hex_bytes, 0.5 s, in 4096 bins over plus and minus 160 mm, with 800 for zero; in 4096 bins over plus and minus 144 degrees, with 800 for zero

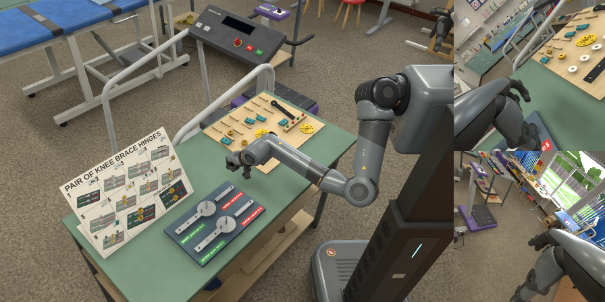R 822 667 1303, 1 100 0, 34 0 94, 96, tips 17 -13 122, 29 106 123, 6 107 125, -18 107 121. L 51 1041 953, 1 100 0, 63 -1 -78, 27, tips 17 -16 108, 27 -76 109, 6 -44 75, -13 -40 66. Base. Camera 1142, 0 70 72, 100 0 0

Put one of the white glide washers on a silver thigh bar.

800800800800800800000800800800800800800800800800800800800DCE46D88080C7F988CB85800800800800800800800800800800800800800800800
